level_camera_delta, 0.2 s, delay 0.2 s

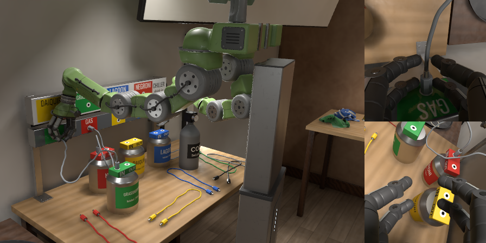R -117 460 1557, -49 65 -57, -87 -42 27, 34, tips 18 -25 147, 18 25 147, -18 25 147, -18 -25 147. L -493 487 1341, -20 96 -17, -61 -26 -75, 12, tips 19 15 146, 18 -13 146, -18 -16 146, -18 18 146. Base. Camera 767, 1 28 96, 100 -4 0

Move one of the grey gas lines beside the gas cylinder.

R500500501500500500499t500500500i500500500m500500500r500500500 L501500501500500500514t500506500i500492501m500495501r500503501 B500500500
